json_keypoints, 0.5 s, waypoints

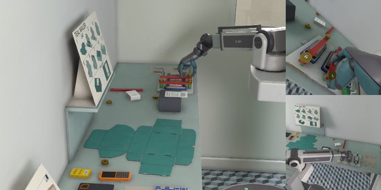R 477 -398 68, 0 0 -100, 100 10 0, 51, tips 7 11 122, 24 77 123, 6 77 123, -9 32 79, -18 32 70. Base. Camera 248 2149 941, 18 -91 -37, -98 -19 0
{"arm": {"points": [478.0, -398.5, 187.9, 442.1, -401.5, 68.0, 512.9, -394.4, 67.8], "thumb": [6.9, 10.9, 122.3], "index": [23.9, 77.1, 123.0], "middle": [6.2, 76.9, 122.9], "ring": [-9.0, 31.5, 78.6], "little": [-18.3, 32.3, 70.3]}, "base": [0.0, 0.0, 0.000]}

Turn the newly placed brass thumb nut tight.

{"arm": {"points": [507.5, -415.6, 187.7, 477.0, -418.9, 67.5, 539.3, -412.8, 67.9], "thumb": [17.3, 20.1, 121.1], "index": [23.9, 76.4, 123.0], "middle": [6.1, 76.8, 122.8], "ring": [-9.0, 31.3, 78.0], "little": [-17.8, 32.8, 70.8]}, "base": [0.1, 0.5, 0.001]}
